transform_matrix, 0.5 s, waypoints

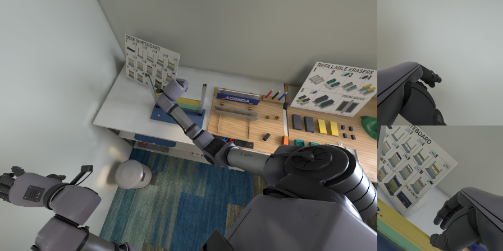R 602 -349 201, 7 -4 -100, 59 -80 7, 17, tips 15 31 124, 22 62 125, 5 63 125, -11 40 64, -27 38 58. L 560 274 397, 65 28 -71, -56 -45 -69, 96, tips 15 12 123, 26 -105 124, 5 -106 125, -16 -106 122, -40 -102 103. Base. Camera 202 -41 869, 29 -28 -92, -70 -71 0
right matrix: 0.803 0.592 0.068 0.602 0.595 -0.802 -0.040 -0.349 0.031 0.073 -0.997 0.201; gripper: 0.017; thumb: 0.015 0.031 0.124; index: 0.022 0.062 0.125; middle: 0.005 0.063 0.125; ring: -0.011 0.040 0.064; little: -0.027 0.038 0.058
left matrix: 0.514 -0.564 0.645 0.560 -0.848 -0.448 0.284 0.274 0.129 -0.693 -0.709 0.397; gripper: 0.096; thumb: 0.015 0.012 0.123; index: 0.026 -0.105 0.124; middle: 0.005 -0.106 0.125; ring: -0.016 -0.106 0.122; little: -0.040 -0.102 0.103
base: 0.000 0.000 0.000

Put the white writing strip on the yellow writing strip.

right matrix: 0.823 0.565 0.054 0.551 0.567 -0.824 -0.026 -0.478 0.030 0.052 -0.998 0.273; thumb: 0.015 0.030 0.125; index: 0.022 0.063 0.125; ring: -0.011 0.040 0.066; little: -0.027 0.038 0.059
left matrix: 0.515 -0.564 0.645 0.560 -0.848 -0.448 0.284 0.273 0.129 -0.693 -0.709 0.397
